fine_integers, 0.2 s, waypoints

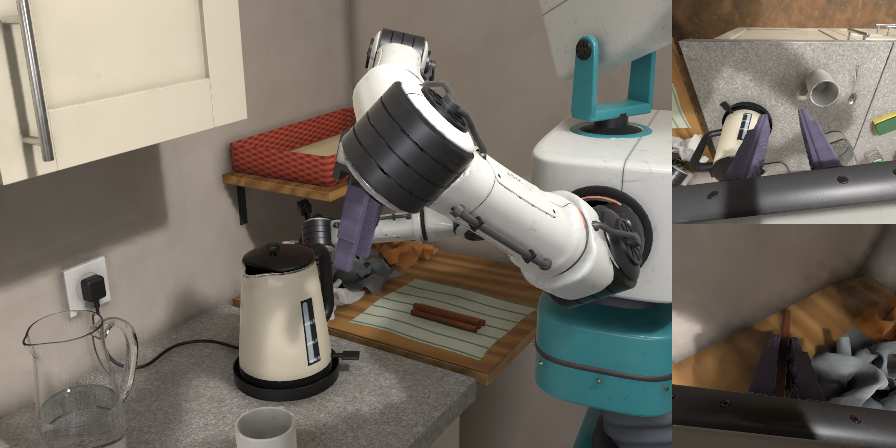R 741 -333 17, 49 -64 -59, -79 -61 0, 14. L 345 210 309, 26 0 -96, -1 100 -1, 40. Base. Camera -85 1041 672, 45 -83 -33, -88 -47 -4
74070,-33323,1695,22348,-10959,11380,1425,34534,20982,30873,-184,28751,-79,4000,0,0,0

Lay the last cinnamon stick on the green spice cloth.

74065,-33339,1688,22354,-10950,11387,1125,34535,20981,30873,-183,28751,-79,4000,0,1,3
